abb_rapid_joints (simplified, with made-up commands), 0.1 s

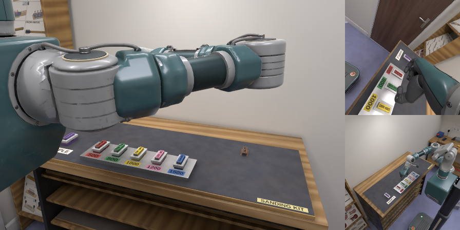R joints 95 46 -98 121 103 -49 -20, 399 10 149, 0 1 -100, -1 100 1, 27, tips 16 18 107, 16 76 108, 6 43 74, -10 40 66, -21 39 59. Torso joints 714. Base. Camera -244 -396 456, 89 29 -36, 32 -95 1
MoveAbsJ [94.8,45.8,-97.5,121.1,102.8,-49.2,-20.4], v10, fine, tool0;
g_MoveTo 26.8;
Set_thumb [16.3,17.7,106.9];
Set_index [16.4,75.8,107.5];
Set_middle [6.4,43.3,74.3];
Set_ring [-9.7,40.4,66.0];
Set_little [-21.1,39.1,59.3];
Set_torso [714.4];
Set_base [0.0,0.0,0.0];

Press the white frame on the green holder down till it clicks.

Stop;
